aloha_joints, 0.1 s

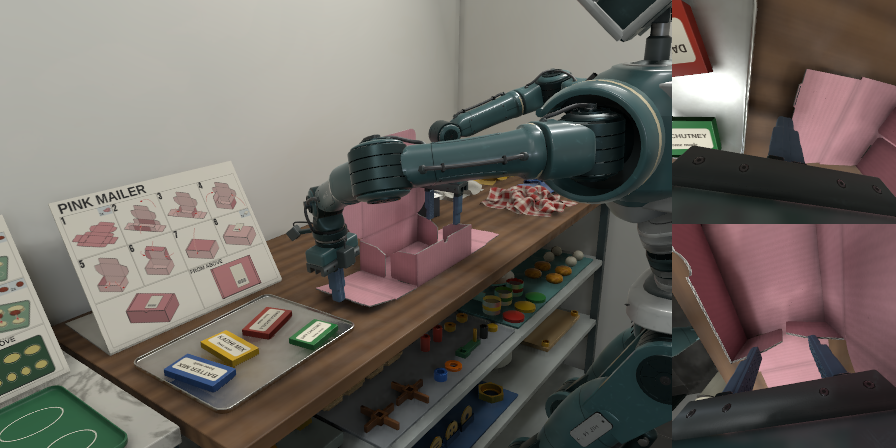R joints 92 28 -108 86 93 -73 -32, 502 -122 866, 0 0 -100, 100 0 0, 66. L joints 86 49 -110 83 96 -64 33, 503 286 809, -1 -11 -99, 0 -99 11, 0. Torso joints 379. Base. Camera -240 1124 1340, 63 -71 -32, -76 -65 -4
[1.507, 0.848, -1.926, 1.451, 1.680, -1.115, 0.568, 0.00, 1.607, 0.483, -1.883, 1.509, 1.624, -1.276, -0.555, 0.60, 0.379, 0.000, 0.000, 0.000]

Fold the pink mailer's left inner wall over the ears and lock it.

[1.485, 0.890, -1.858, 1.444, 1.795, -1.101, 0.472, 0.01, 1.589, 0.481, -1.893, 1.504, 1.617, -1.263, -0.555, 0.60, 0.379, 0.000, 0.000, 0.000]
